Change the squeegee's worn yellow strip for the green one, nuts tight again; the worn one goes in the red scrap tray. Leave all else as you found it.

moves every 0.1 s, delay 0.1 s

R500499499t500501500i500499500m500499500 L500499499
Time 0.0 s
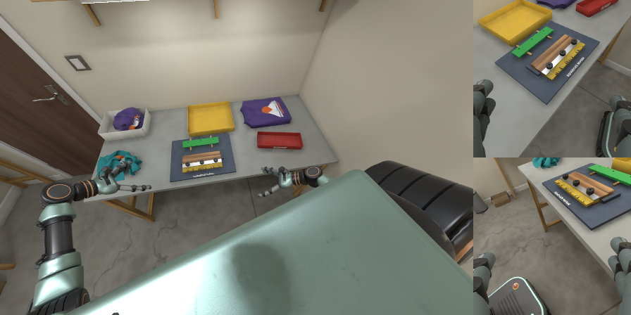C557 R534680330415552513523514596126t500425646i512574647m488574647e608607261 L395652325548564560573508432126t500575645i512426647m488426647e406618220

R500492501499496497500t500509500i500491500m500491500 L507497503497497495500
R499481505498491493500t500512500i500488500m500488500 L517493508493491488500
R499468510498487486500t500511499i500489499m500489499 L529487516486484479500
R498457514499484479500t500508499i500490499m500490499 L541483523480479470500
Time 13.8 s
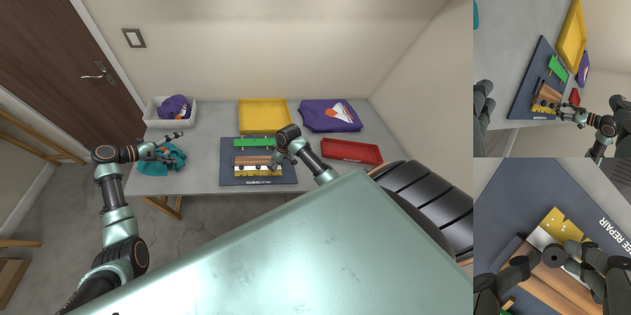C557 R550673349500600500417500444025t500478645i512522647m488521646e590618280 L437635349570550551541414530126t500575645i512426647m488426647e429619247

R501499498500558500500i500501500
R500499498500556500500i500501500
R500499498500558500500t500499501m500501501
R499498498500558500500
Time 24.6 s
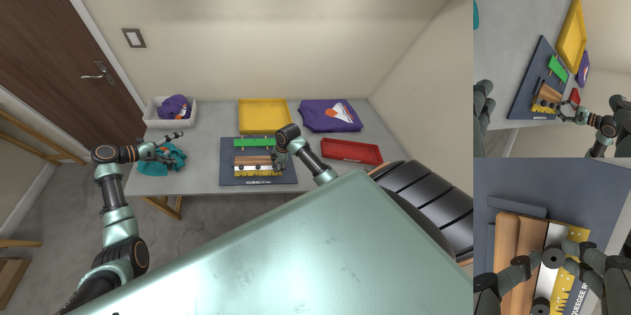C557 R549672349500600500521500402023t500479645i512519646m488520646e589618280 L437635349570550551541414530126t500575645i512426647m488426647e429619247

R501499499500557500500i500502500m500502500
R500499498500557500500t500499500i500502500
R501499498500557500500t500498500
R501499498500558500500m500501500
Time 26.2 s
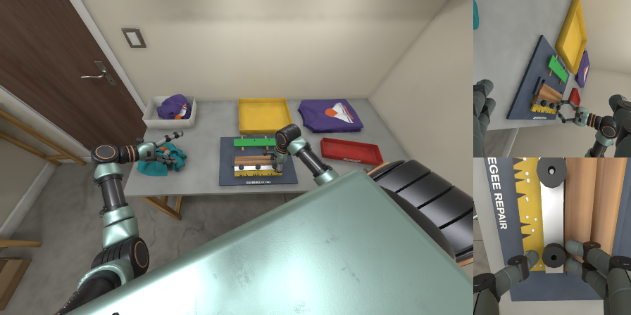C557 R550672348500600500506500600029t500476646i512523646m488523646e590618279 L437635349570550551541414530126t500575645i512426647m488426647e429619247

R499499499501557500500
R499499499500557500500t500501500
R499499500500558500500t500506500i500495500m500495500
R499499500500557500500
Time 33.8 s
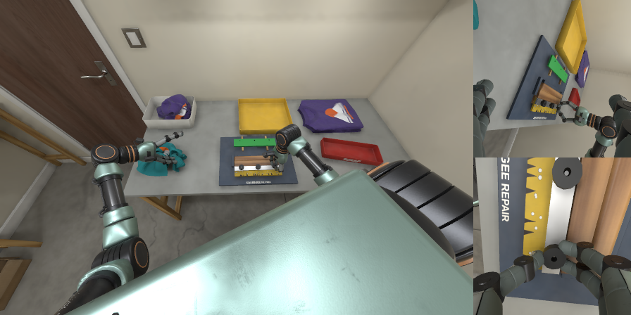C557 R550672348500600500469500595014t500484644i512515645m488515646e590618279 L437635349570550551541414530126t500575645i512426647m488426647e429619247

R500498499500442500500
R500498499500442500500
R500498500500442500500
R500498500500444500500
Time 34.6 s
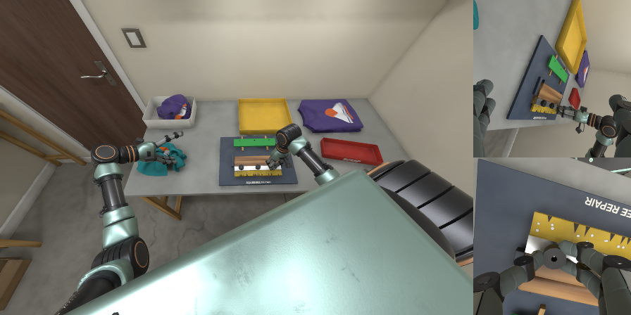C557 R550672349500600500411500455014t500484644i512515645m488515646e590617280 L437635349570550551541414530126t500575645i512426647m488426647e429619247

R499498499500443500500
R499498499501443500500
R499498499501443500500
R499497499500442500500
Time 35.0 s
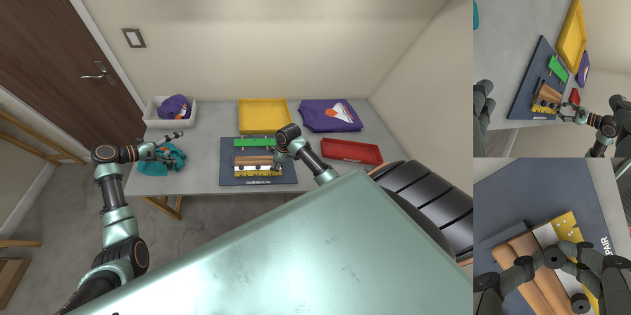C557 R550672349500600500486500401014t500484644i512515646m488516646e590618280 L437635349570550551541414530126t500575645i512426647m488426647e429619247

R499497499500447500500
R499495499500466500500
R500493498
hold
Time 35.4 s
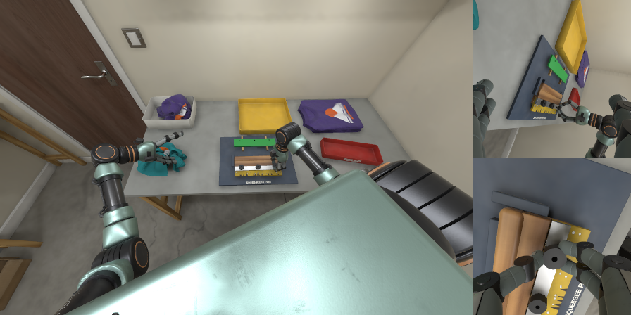C557 R549671349500600500536500407014t500484643i512516646m488516646e590618281 L437635349570550551541414530126t500575645i512426647m488426647e429619247

hold
R500498499i500475488m500475488
hold
R500497499
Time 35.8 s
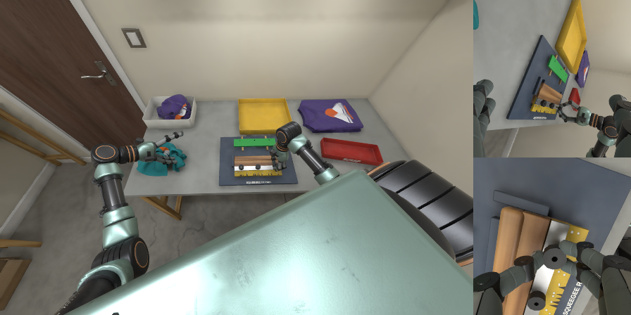C557 R549670349500600500536500407014t500484643i512515646m488516646e590617281 L437635349570550551541414530126t500575645i512426647m488426647e429619247

R503492498500506500500
R507487495500515500500
R513490491500530500500
R519496487500544500500
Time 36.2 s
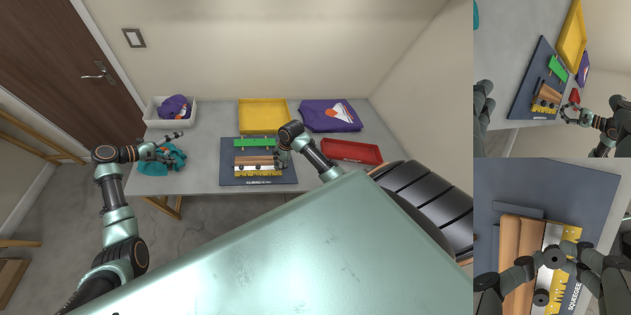C557 R553666347500600500513500401014t500484643i512515646m488516646e597613281 L437635349570550551541414530126t500575645i512426647m488426647e429619247

R522500486500550500500
R522500486500549500500
R521500486500550500500
R520501487500549500500
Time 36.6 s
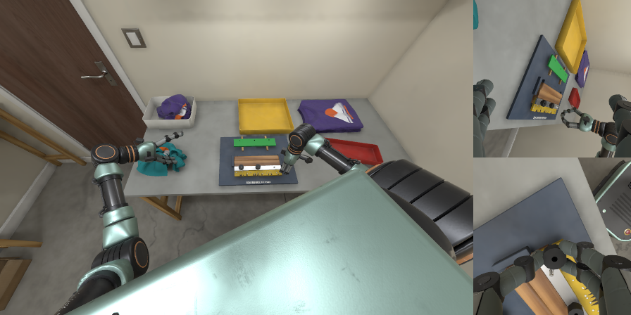C557 R561667342500600500450500413014t500484643i512515646m488516646e608604280 L437635349570550551541414530126t500575645i512426647m488426647e429619248

R519503487500548500500
R519506488500547500500
R514513491500536500500
R508522494500517500500
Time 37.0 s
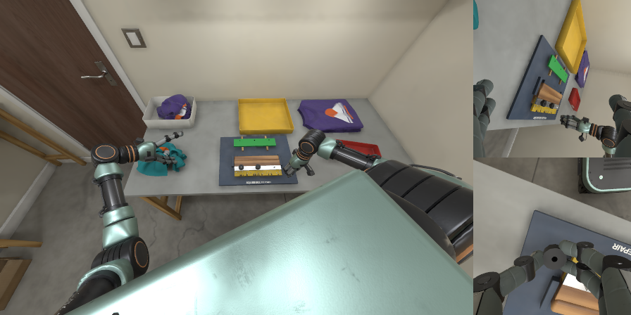C557 R569669337500600500407500464014t500484643i512515646m488516646e619590280 L437635349570550551541414530126t500575645i512426647m488426647e429619248

R503524496500505500500
R500518498
R500510499t500515493i500487495m500487495
Rt500499500i500499500m500499500
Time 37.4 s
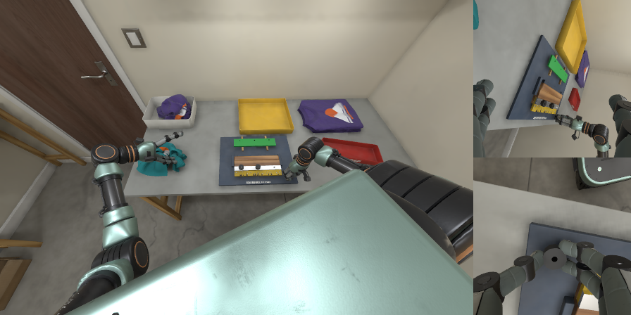C557 R570678336500600500404500473014t500484643i512516646m488516646e616597275 L437635349570550551541414530126t500575645i512426647m488426647e429619248

R499500499t500499500i500501500m500501500
R499499499t500498500i500503500m500503500
Rt500498500i500504500m500504500
Rt500495500i500507500m500507500
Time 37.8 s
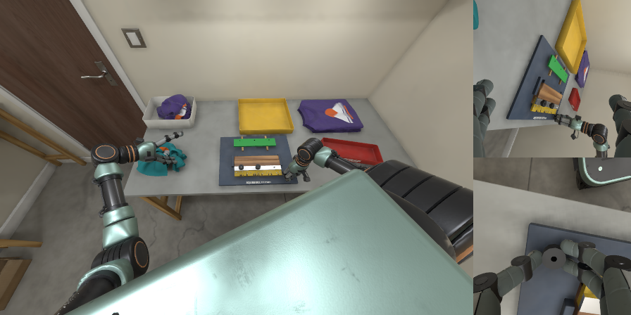C557 R570679337500600500404500473020t500481644i512518646m488518646e615598274 L437635349570550551541414530126t500575645i512426647m488426647e429619248

Rt500494501i500507500m500507500
Ri500505500m500504500
hold
R500493499
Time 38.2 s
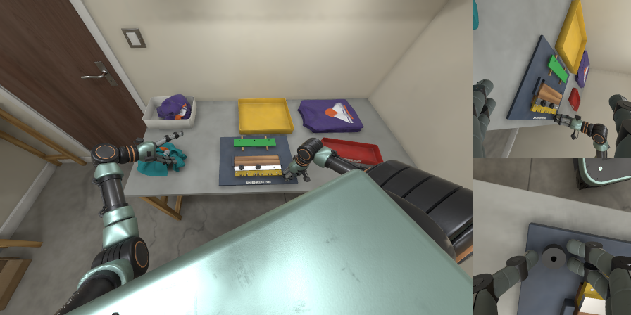C557 R570679337500600500404500473032t500475645i512525646m488525646e615598274 L437635349570550551541414530126t500575645i512426647m488426647e429619248

R500481499t500499501
R498474499500506500500
R494474500500516500500
R489481501500530500500
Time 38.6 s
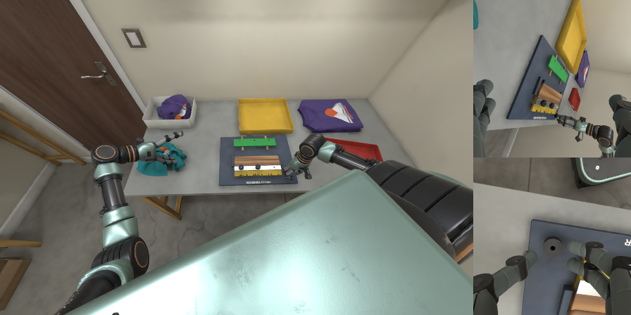C557 R570671337500600500402500480033t500474646i512525646m488524646e619591278 L437635349570550551541414530126t500575645i512426647m488426647e429619248

R484489503500544500500
R481495504500553500500
R481497504500556500500
R481497504500556500500
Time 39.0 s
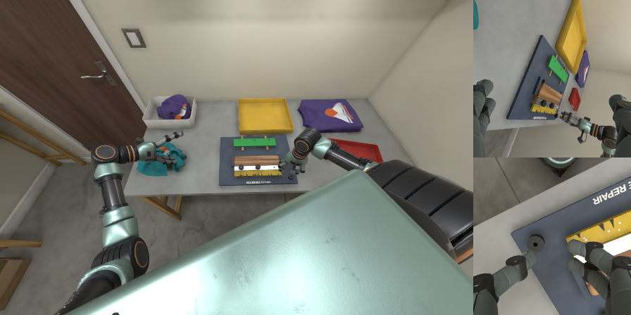C557 R563668339500600500410500544033t500474646i512525646m488524646e615596279 L437635349570550551541414530126t500575645i512426647m488426647e429619248

R480497504500556500500
R480498504500557500500
R481498504500557500500
R481497504500557500500
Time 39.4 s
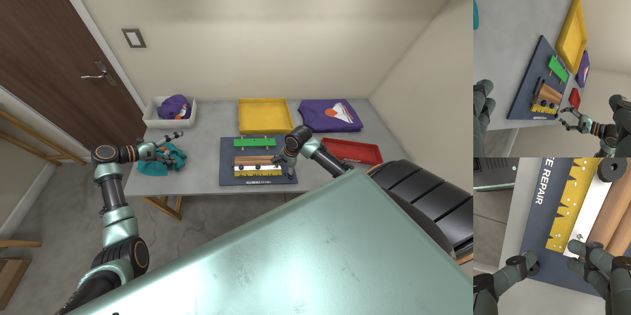C557 R554667341500600500473500596033t500474646i512525646m488524646e604608278 L437635349570550551541414530126t500575645i512426647m488426647e429619248

R481497504501555499500
R481498504501556499500
R481498503500556500500
R481497504500556500500
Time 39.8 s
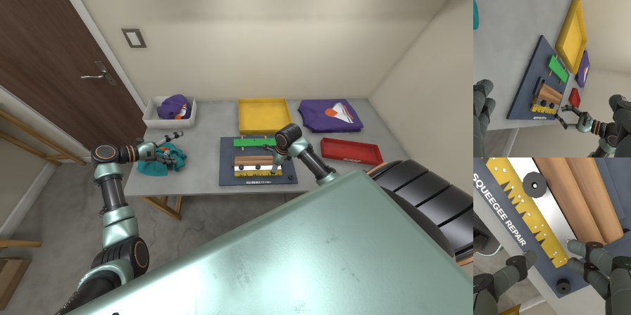C557 R546666343500600500553500585033t500474646i512525646m488524646e592617277 L437635349570550551541414530126t500575645i512426647m488426647e429619248

R481497504500556500500
R480498504501557500500
R481498504501557500500
R481497504500556500500
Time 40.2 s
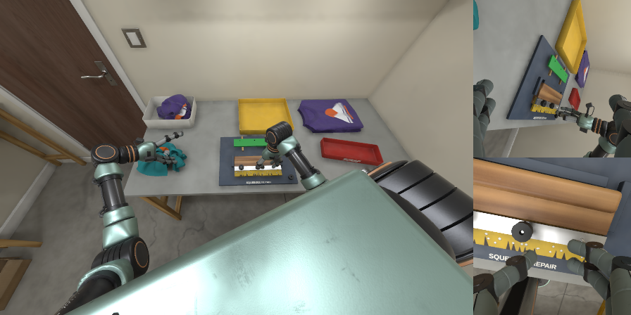C557 R538666345500600500599500517033t500474646i512525646m488524646e579623278 L437635349570550551541414530126t500575645i512426647m488426647e429619247

R481497504500555500500
R482498504500553500500
R484498503500547500500
R489498502500533500500
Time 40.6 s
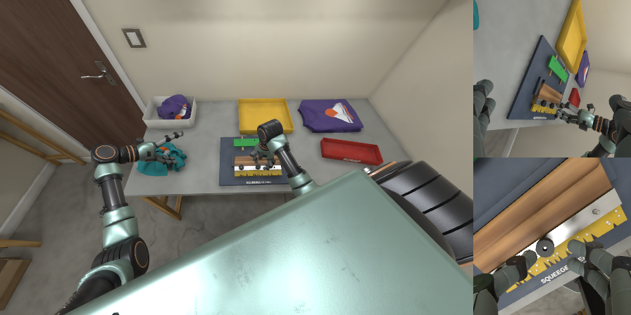C557 R529665347500600500576500435033t500474646i512525646m488524646e566626279 L437635349570550551541414530126t500575645i512426647m488426647e429619247

R495498500501515500500
hold
R501499499500500500500
hold
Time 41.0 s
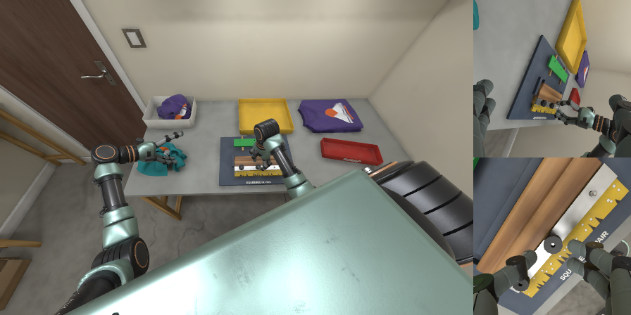C557 R528665348500600500567500425033t500474646i512525646m488524646e564626279 L437635349570550551541414530126t500575645i512426647m488426647e429619247

hold
R500506499
R500513500
R501516499
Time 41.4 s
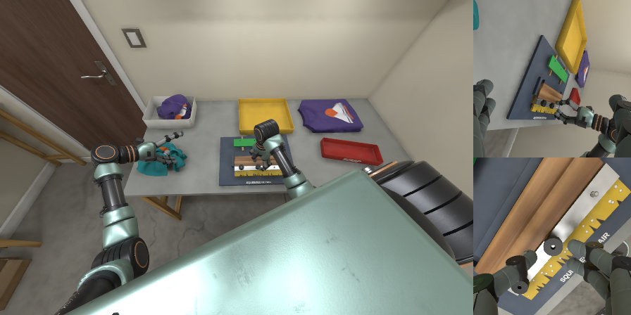C557 R528667348500600500567500426033t500474646i512525646m488524646e564626279 L437635349570550551541414530126t500575645i512426647m488426647e429619247

R501514499
R501510499
R500506499t500505500i500497501m500497501
Rt500506500i500490501m500496501
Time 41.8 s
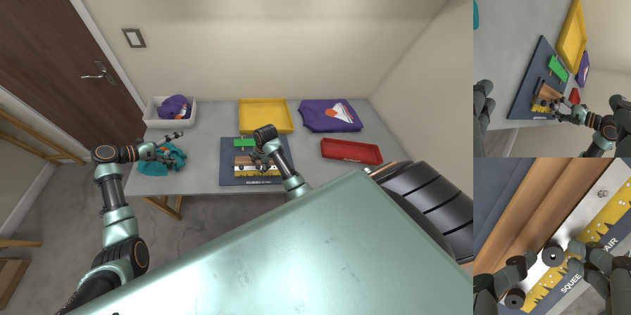C557 R528672348500600500567500426033t500474646i512525646m488524646e563627278 L437635349570550551541414530126t500575645i512426647m488426647e429619247

R500500499t500506499m500495500
Rt500506500i500494500m500494500
Rt500501499i500499499m500499499
Rt500514495i500489496m500490497
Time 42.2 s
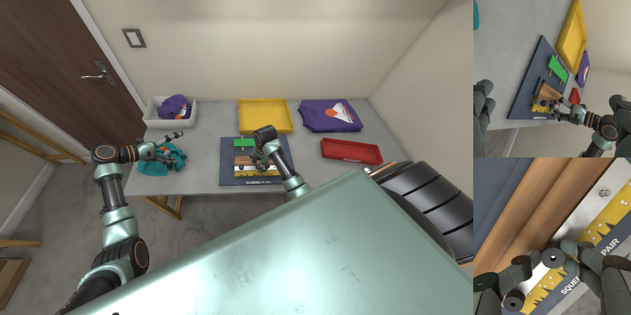C557 R528673348500600500567500426021t500480646i512518647m488519647e563627277 L437635349570550551541414530126t500575645i512426647m488426647e429619247

Rt500525488i500480491m500482492
Rt500530484i500476489m500478490
R500499499500496500500t500528485i500478490m500480491
R500498499500477500500m500480492
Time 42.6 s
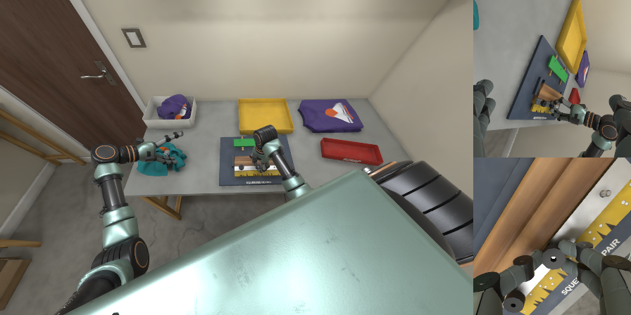C557 R528673348500600500567500426015t500483645i512515646m488516645e563627277 L437635349570550551541414530126t500575645i512426647m488426647e429619247

R500498498500456500500t500525488i500480492m500482493
R500498498500444500500t500521490i500483493m500484494
R500498498500442500500
R500498498500442501500m500485494
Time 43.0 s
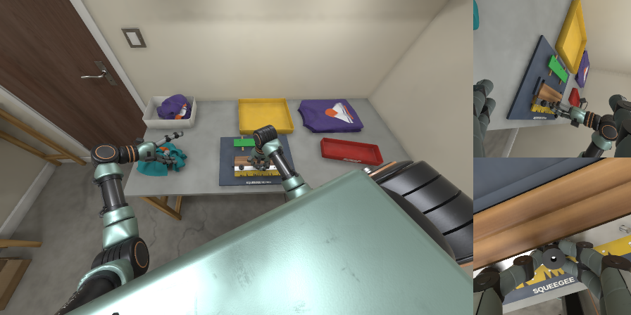C557 R528673348500600500600499493016t500483645i512515646m488517646e563627277 L437635349570550551541414530126t500575645i512426647m488426647e429619247

R501498498500444501500t500522490i500482493m500483494
R501498498500443500500
R501498498501443500500
R501498498500444500500
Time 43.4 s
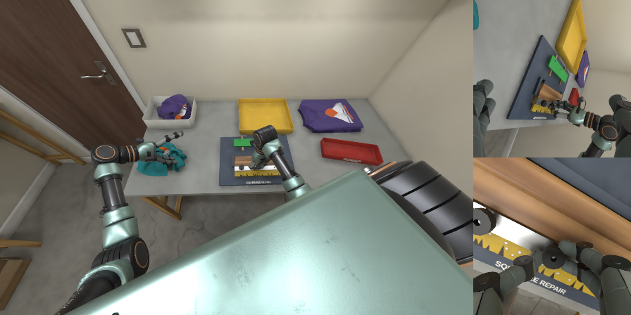C557 R528673347500600500571500570016t500483645i512515646m488517646e563627277 L437635349570550551541414530126t500575645i512426647m488426647e429619247

R501498498500442500500t500520491i500484493m500485494
R501498498500443500500t500519492i500485494m500486495
R501498498500442500500
R501498499500442500500
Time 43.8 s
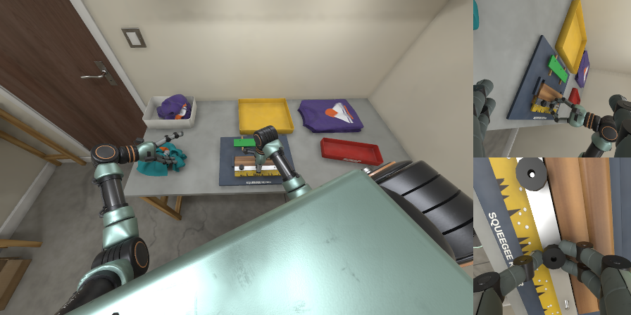C557 R529673347500600500505500600016t500483645i512515646m488517646e564627276 L437635349570550551541414530126t500575645i512426647m488426647e429619247

R501498499500442500500t500518492
R501498499500442500500i500486495m500487495
R501498499500443500500t500517493
R501498500500442500500
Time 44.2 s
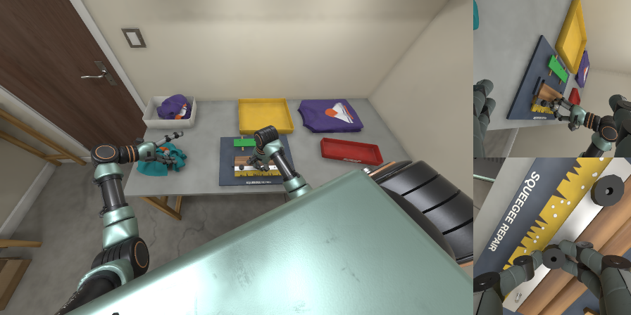C557 R529673347500600500427500569016t500483645i512516646m488517646e564627277 L437635349570550551541414530126t500575645i512426647m488426647e429619247

R501498500500443500500
R501498500500442499500
R500499500500443499500
R500499500500443500500t500516493i500487495m500488495
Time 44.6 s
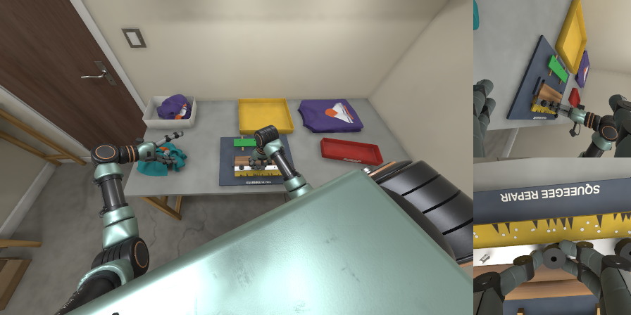C557 R529673348500600500400500490016t500483645i512516647m488517646e565627277 L437635349570550551541414530126t500575645i512426647m488426647e429619247

R500498500500443500500
R500498500500442500500
R499498500500443500500
R499498500500442500500t500514494i500489496m500489496
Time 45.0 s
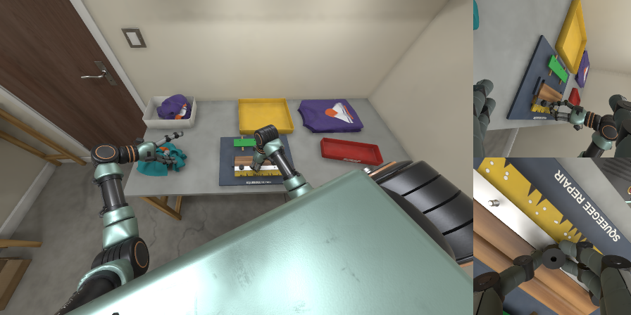C557 R529673348500600500442500419016t500483645i512516647m488517646e564627278 L437635349570550551541414530126t500575645i512426647m488426647e429619247

R499498499501443500500t500506498i500495499m500495499
R499498499501443500500t500499500i500501500m500501500
R499499499500459500500t500498500i500502500m500502500
R499499499500483500500t500498500i500503500m500503500
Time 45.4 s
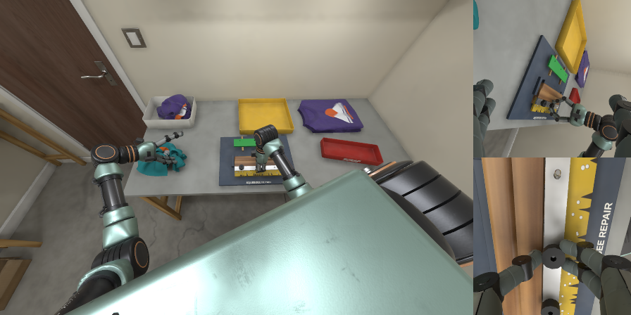C557 R529673348500600500524500403021t500480645i512518647m488518646e564627278 L437635349570550551541414530126t500575645i512426647m488426647e429619247

R500499499500513500500t500497500i500503500m500504500
R501499499500540500500m500503500
R502499499500553500500i500504500m500501500
R502499499500557500500t500499500m500501500
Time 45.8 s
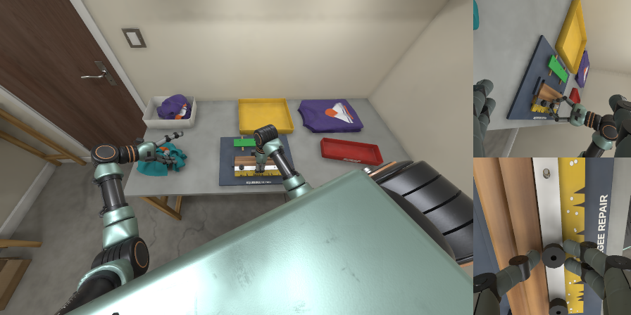C557 R529673348500600500478500402027t500477645i512521647m488522646e564627278 L437635349570550551541414530126t500575645i512426647m488426647e429619247

R501499499500557500500t500499500
R501499498500558500500t500499500
R500499498500558500500
R500499498500558500500
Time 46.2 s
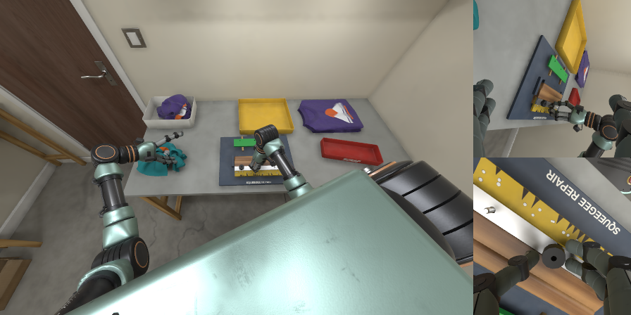C557 R529673348500600500418500442029t500477645i512523647m488522646e564627278 L437635349570550551541414530126t500575645i512426647m488426647e429619247

R500499498500558500500
R501499498500558500500
R500499498500557500500
R500499498500556500500
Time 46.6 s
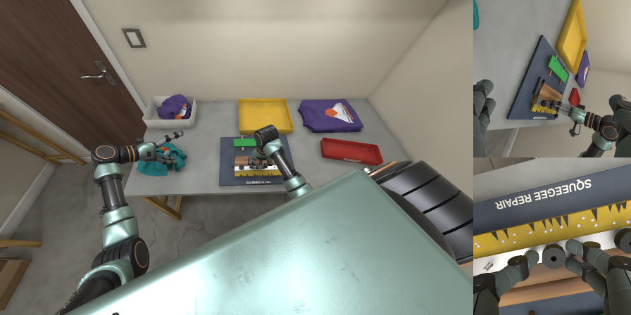C557 R529673348500600500406500534029t500476645i512523647m488522646e564627277 L437635349570550551541414530126t500575645i512426647m488426647e429619247

R500499498500558500500
R500499498500557500500
R499499499500558500500
R499499499500557500500
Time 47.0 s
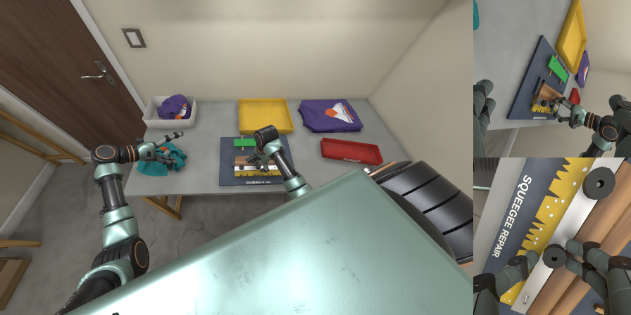C557 R529673347500600500464500593029t500476645i512523647m488522646e564627277 L437635349570550551541414530126t500575645i512426647m488426647e429619247

R499499499500558500500m500501500
R499499499500557500500
R499499499500558500500t500503500i500496499m500498500
R499499500500558500500t500505500i500494499m500496500
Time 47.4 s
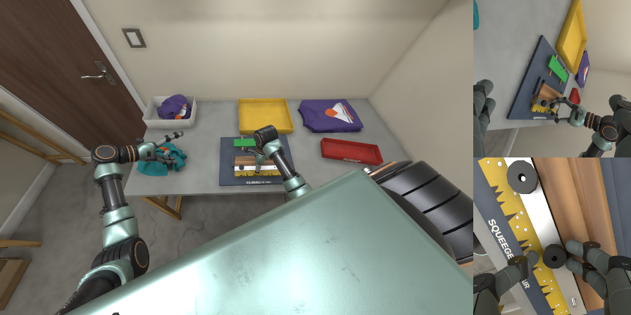C557 R528673347500600499537501593029t500476645i512523647m488523646e564627277 L437635349570550551541414530126t500575645i512426647m488426647e429619247

R500499500501557500500t500505500i500494500m500496500
R500499500501540500500t500505500i500495500m500496500
R500499499500518500500t500503500i500500501m500496500
Rt500508497i500494498m500495499
